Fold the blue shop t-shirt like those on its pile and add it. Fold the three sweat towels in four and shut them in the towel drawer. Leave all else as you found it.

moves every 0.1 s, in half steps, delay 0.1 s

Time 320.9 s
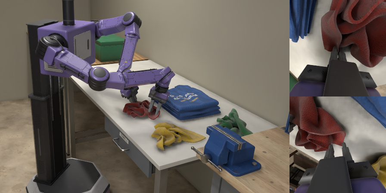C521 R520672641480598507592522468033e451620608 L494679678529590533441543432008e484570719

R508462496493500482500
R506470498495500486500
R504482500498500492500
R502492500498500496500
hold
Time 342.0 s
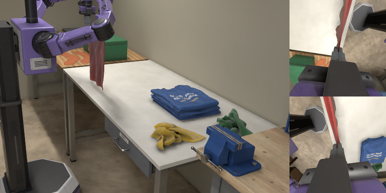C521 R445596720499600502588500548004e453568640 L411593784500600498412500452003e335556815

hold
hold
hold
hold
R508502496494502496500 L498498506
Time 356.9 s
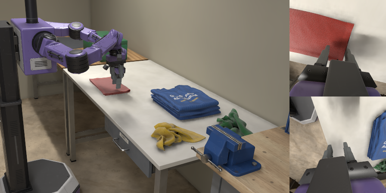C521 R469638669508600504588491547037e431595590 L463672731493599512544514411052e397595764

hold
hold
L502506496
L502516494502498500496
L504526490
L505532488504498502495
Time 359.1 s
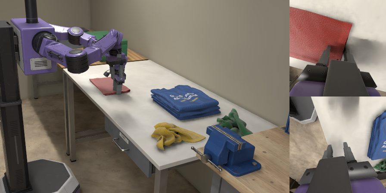C521 R469638669508600504588491547037e431595590 L464682728493599514545516412047e397602757

hold
L498508502
hold
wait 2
L498506500
L498506502502500502495
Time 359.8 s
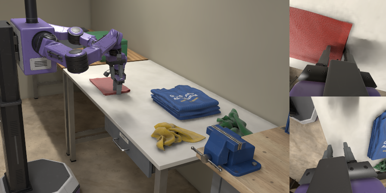C521 R469638669508600504588491547037e431595590 L464682728493599514545515412047e397602757

hold
L496506506502500502495
hold
L496506508502500500495
L494506510
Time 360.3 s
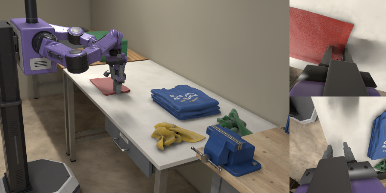C521 R469638669508600504588491547037e431595590 L464682729493599514545516412033e397602757

L494506510500500500495
L494506510
L496504508500500502495
L496504508
L496506508500500500495
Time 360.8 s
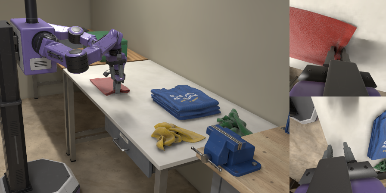C521 R469638669508600504588491547037e431595590 L463682730493599514545516412024e397601759

L496506508500500500500
L496506506500500500494
L496506508
L496506508500500500494
hold
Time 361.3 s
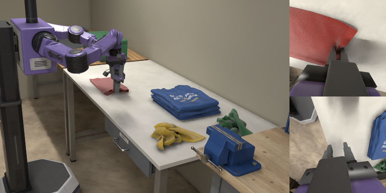C521 R469638669508600504588491547037e431595590 L463682731493599515545516412015e397600761

L496508508500498500493
L496506508
L496508508500500500494
L496508508500500502494
L498508508500500502494
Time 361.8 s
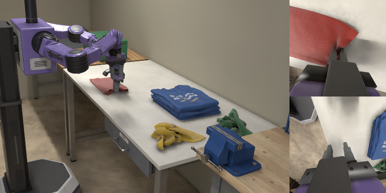C521 R469638669508600504588491547037e431595590 L462682732493599515545516412012e397600762

hold
L498506506
hold
hold
hold
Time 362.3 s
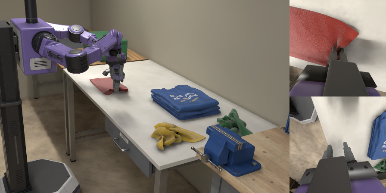C521 R469638669508600504588491547037e431595590 L462682732492599515545517412012e397600762

L498494506498500500500
L495486512496500498500
L491474518492500496500
L489464525490500496500
L487456527490500494500
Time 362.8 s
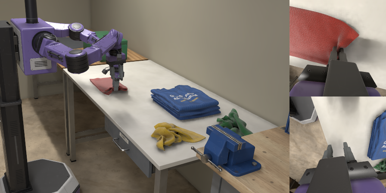C521 R469638669508600504588491547037e431595590 L461678735494599512546513412010e396596769

L485454527490500494500
L483454529488500495500e479466567
L483456531488500495500e475472567
L484458535486500495500e471478569
L482462537486500493500
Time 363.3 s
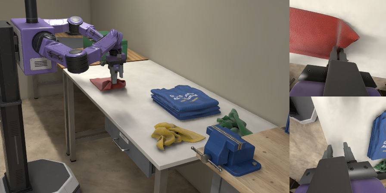C521 R469638669508600504588491547037e431595590 L458669741498600503546504411010e392588782

L482464537486500493500
L480468537484500493500
L480472539482500491500
L480474541480500491500
L480474543479500489500e443504573
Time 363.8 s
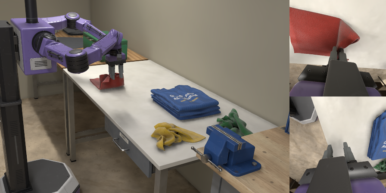C521 R469638669508600504588491547037e431595590 L454662749505600492546490412010e383585797

L478478545477500489500
L478482545477500489500
L478486545477500489500
L478494543477500487500
L478500541475500487500
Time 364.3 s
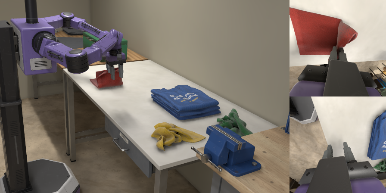C521 R469638669508600504588491547037e431595590 L449659758513596476544473414010e370587810

L478508541473500485500
L480514541471500485500
Re498500500 L480522541471500485500e430552541
L480524539469500485500
L480528539469500485500
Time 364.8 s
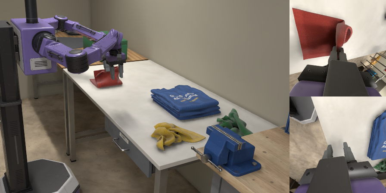C521 R469638669508600504588491547037e431595590 L445662766523588458540452422010e356596819

L480530539471500485500
L480530537471500485500
L482530535471500483500
L484532535471498483500
L484532533473498483500
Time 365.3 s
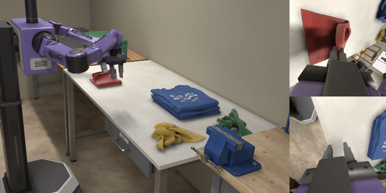C521 R469638669508600504588491547037e431595590 L441668774532574441534433434010e344605823

L484534533473498485500
L485534529473500485500
L487532525477500487500
L491524518482500491500
L494514510490500494500
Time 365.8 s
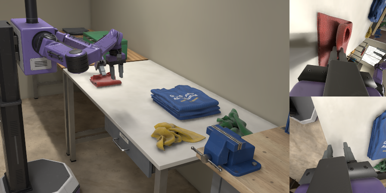C521 R469638669508600504588491547037e431595590 L438674779539559429527419447010e338613823

hold
hold
hold
L500502500494500496506
L500502502490500494524
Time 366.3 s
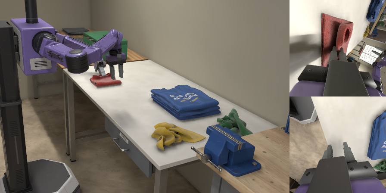C521 R469638669508600504588491547037e431595590 L438675780539557428525418449011e338614822

L502496500490500494500
L500486500494500496504
L495486512e486504501
L483490531500500500500e480500503
L476496543504500504500
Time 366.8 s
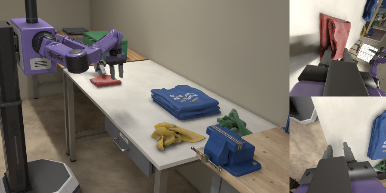C521 R469638669508600504588491547037e431595590 L437674782541553425523415453038e336616822

L474494549508500506500
L472492551512500507500
L474488549516500509500
L480484539520502509500
L485480527522504509500
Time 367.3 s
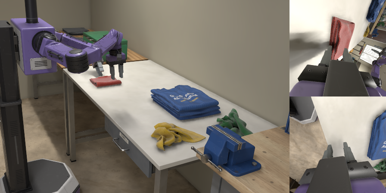C521 R469638669508600504588491547037e431595590 L432672792538561430528421446038e332611824

L491478514526508507500
L494474508530512507500
L496470502532514506500
L498464502532514506500
L498460502532514504500
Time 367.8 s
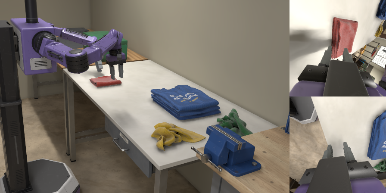C521 R469638669508600504588491547037e431595590 L430666794530576442526435429038e333604825

L498454500532514504500e510474502
L500450498532514504500
L502446496532514504500
L502452496526512505500
L502462496520508503500
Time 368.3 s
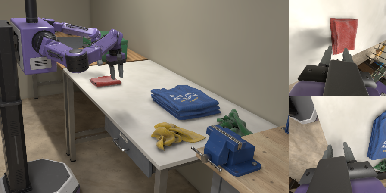C521 R469638669508600504588491547037e431594590 L431656793522588458520454414038e335598826

L500478498512504503500
hold
hold
hold
R493498516500508500500 L498494492504506500500
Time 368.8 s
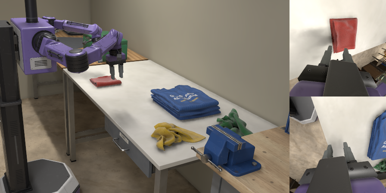C521 R469638669508600504588491547037e431594590 L431653793520591463519459411038e337596826

R486496535500516502500 L493486484508512502503
R477494559500526504500 L489476475514518503500
R474494575500532504503 L486472469518522505500
R470492586498536504500e563526569 L486468465520524505500
R468492590498538504500 L486466463520526505500
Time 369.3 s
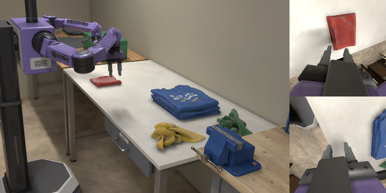C521 R465637680506600503595493531040e440597599 L429649788514594470509468406041e339593825

R468490590500538504500 L484466463520526505500
R468490590500538504500 L484466463520526505500
R468490588500538504500 L484466463520524505500
R466492588500540504500 L484464463522524505500
R466492588500540504500e538490590 L486464465522524505500
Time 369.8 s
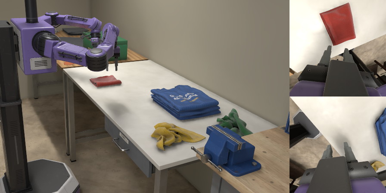C521 R458635699504600501600496504040e451598616 L425642781507598482492483402041e345587824

R466492590500538504500e534486588 L486466463522526505500
R468490590500538504500e528486591 L486466465520526505500
R470490588500538504500e522482587 L486466465520526505500
R474490573500532504500e516484573 L489470471516522505500e529470485
R479494555502524502500 L491478476512516503500e523480487
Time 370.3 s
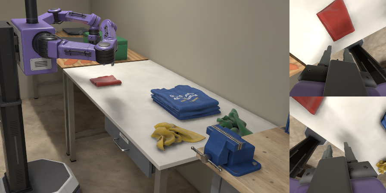C521 R451633717500600499597499477040e457594635 L423635773501600497475497403041e351580820

R487498531502514502500
R495498514 L498492492504504500500
R498500504500502500500
hold
hold
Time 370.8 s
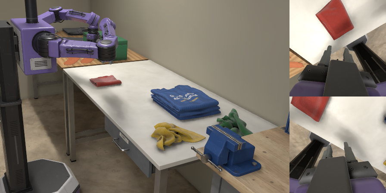C521 R450633721500600500596500471040e458593639 L422633771500600500471500404041e353579819

hold
B500500498
B500500494
L500500500 B500500486
B500500478
B500500470
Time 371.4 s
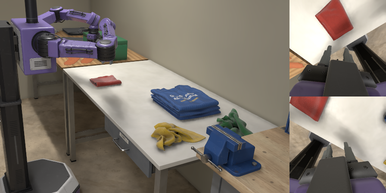C521 R450633718500600500595500469040e456593635 L424633770501600500469500405041e357579819

L502500498 B500500464
R500500498 B500500457
R500500498 B500500450
B500500444
B500500439
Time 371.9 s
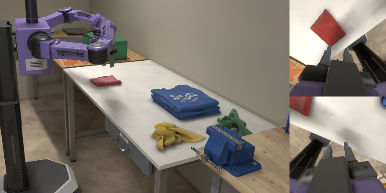C521 R453633701500600500589500455040e445593617 L435633756500600500455500411041e378579814

R500500498 B500500434
L500500498 B500500428
B500500424
B500500421
R500498498 B500500418
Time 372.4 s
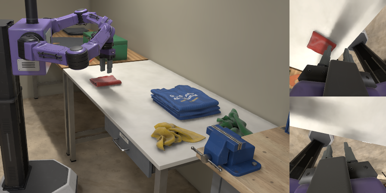C521 R452633676500600500577500436040e428593597 L447633733500600500436500423041e402579804

B500500415
B500500413
R498500498 B500500412
B500500411
R498500500 B500500411
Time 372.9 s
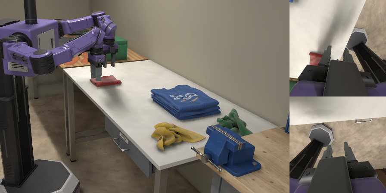C521 R441633639500600500551500414040e387593571 L455633695500600500414500449041e438579774

B500500412
B500500413
B500500415
B500500418
B500500422
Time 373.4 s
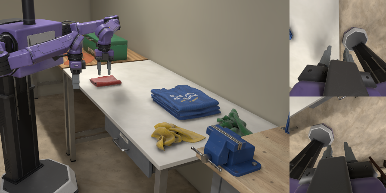C521 R422633613500600500525500403040e356593563 L451633663500600500403500475041e456579747

B500500426
B500500430
B500500435
B500500440
B500500446
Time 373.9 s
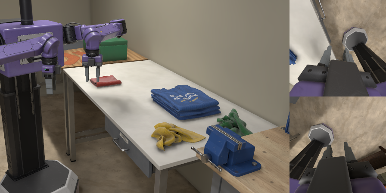C521 R396633593500600500497500400040e316593565 L438633632500600500400500503041e467579709

R502500502 B500500452
B500500459
B500500466
L502500502 B500500474
B500500481
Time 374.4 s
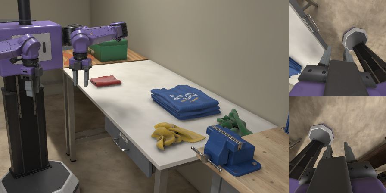C521 R381633585500600500482500402040e299593569 L428633618500600500402500518041e468579691

B500500488
R502500502 L502498502
B504500500
B510500501
B518500501
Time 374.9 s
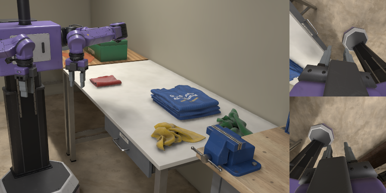C521 R378633584500600500479500402040e297593569 L426633615500600499402500521041e469579687

B525500500
B533500500
B539500500
R502500498 B545500500
B551500500
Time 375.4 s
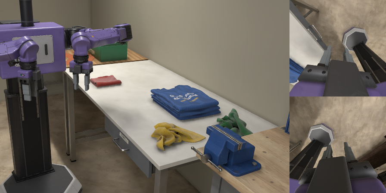C521 R387633571500600500479500402040e307593554 L435633602500600499402500521041e479579673

B556500500
B561500500
B565500499
L500502500 B569500499
B571500500
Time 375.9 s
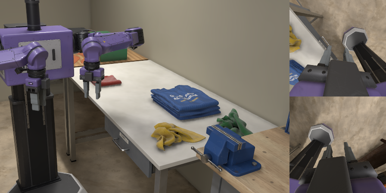C521 R404633545500600500479500402040e325593528 L452633576500600499402500521041e497579646

B574500500
B575500500
B576500499
B576500500
B576500500
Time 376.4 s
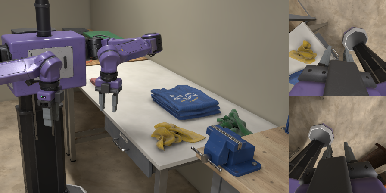C521 R425633513500600500479500402040e346593495 L474633544500600500402500522041e518579614

B574500500
B572500499
B569500499
B566500500
B562500500
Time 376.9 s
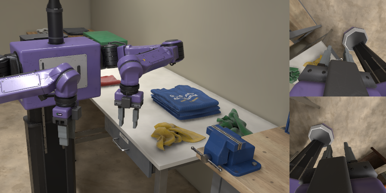C521 R446633481500600500479500402040e367593465 L495633513500600500402500522041e539579583

B557500500
B551500500
B546500500
B540500500
B534500500
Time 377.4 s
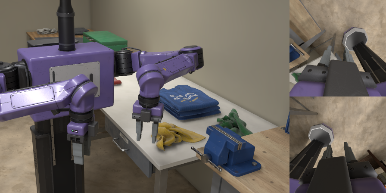C521 R461633458500600500479500402040e381593443 L510633490500600500402500522041e553579561

B527500500
B520500500
B512500500
hold
B501500504
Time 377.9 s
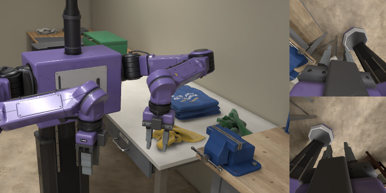C521 R468633449500600500479500402040e386593435 L516633480500600500402500522041e558579553

B500500511
B501500520
B501500528
L504500500 B502500537
R502500502 B503500544
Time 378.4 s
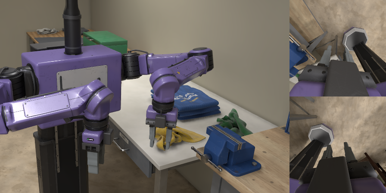C521 R474633451500600500485500401040e396593432 L520633486500600500401500516041e558579563

B503500551
B503500558
L500500502 B504500564
B504500569
R502500502 B504500574
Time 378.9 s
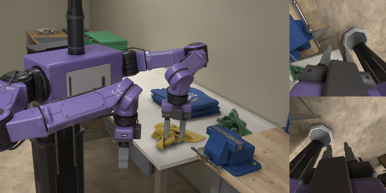C521 R496633461500600500505500400040e424593426 L534633504500600500400500495041e555579589

L500500502 B505500579
B505500582
B505500584
B505500586
B505500588
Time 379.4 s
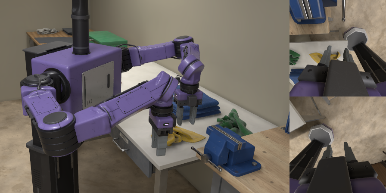C521 R522633483500600500533500406040e464593428 L546633535500600500406500467041e542579622

B505500588
L500500502 B505500587
B505500586
B505500584
B505500581
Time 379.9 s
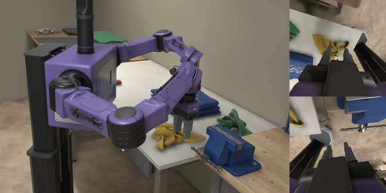C521 R542633513500600500561500420040e504593443 L549633570500600500420500439041e518579652

B505500576
B504500572
B504500566
L500498498 B504500560
B504500554
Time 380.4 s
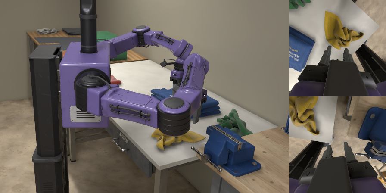C521 R551633542500600500579500439040e531593464 L543633599500600500439500421041e493579669

B503500547
R500500498 L500500498 B502500539
B502500531
B501500523
B501500515
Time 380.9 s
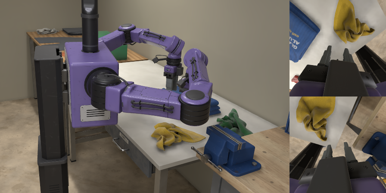C521 R553633559500600500587500451040e543593477 L536633614500600500451500413041e478579676

R500500496 L502500496
hold
hold
hold
hold
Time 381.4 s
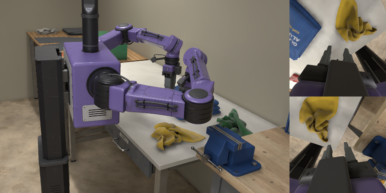C521 R553633560500600500588500453040e544593478 L536633615500600500453500412041e477579676

hold
B499500504
B498500517
B495500536
B493500552
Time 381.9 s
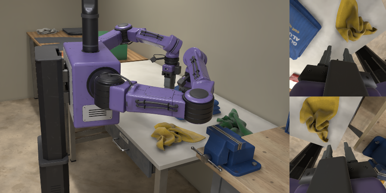C521 R552633563500600500589500455040e547593483 L534633618500600500455500411041e471579677

R496498506 L494500506 B493500558
B494500553
B495500539
L504500496 B497500518
hold
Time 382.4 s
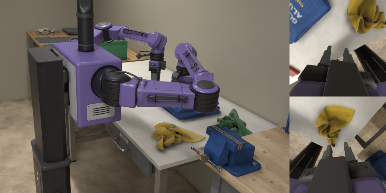C521 R545633582500600500596500472040e554593500 L517633633501600500471500404041e448579680

R504500494
L504500498
hold
hold
R498500500
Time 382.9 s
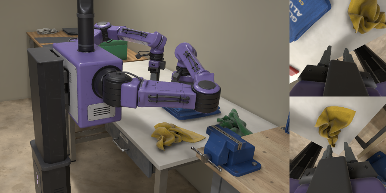C521 R546633581500600500596500471040e553593499 L518633632500600500471500404041e449579680

hold
L500500500
hold
hold
R508506502500492500500 L496508492500498496500
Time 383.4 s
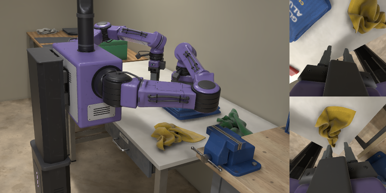C521 R546633581500600500596500471040e554593499 L518633632500600500471500404041e449579680

R518514501500482500500 L493516484500496492500
R530524503500472500500 L489528475499494486500
R536530504500464500500 L486534469499494482500
R540536508500460500500e498542506 L484540465499492480500
R540540508500458500500e496548508 L486542465499492478500
